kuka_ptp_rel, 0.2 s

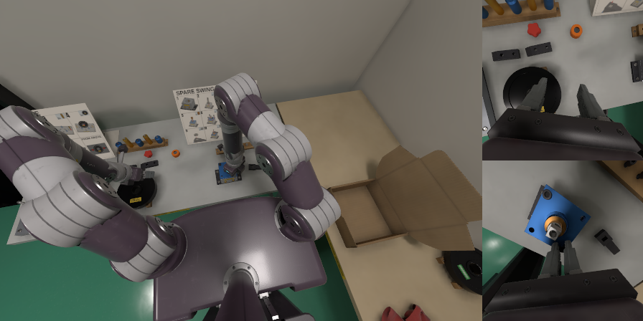R joints -25 51 17 113 -2 -2 165, 350 -54 93, 1 1 -100, 67 -75 0, 12. L joints 35 28 37 105 102 19 24, 397 338 165, 36 -14 -92, -35 -94 0, 60. Torso joints 897. Base. Camera 5 -11 893, 45 -9 -89, -20 -98 0

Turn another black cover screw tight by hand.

R: PTP_REL {A1 -0.25, A2 -2.32, A3 4.23, A4 -2.61, A5 1.63, A6 0.81, A7 -14.85}
R: GRIP(22.1)
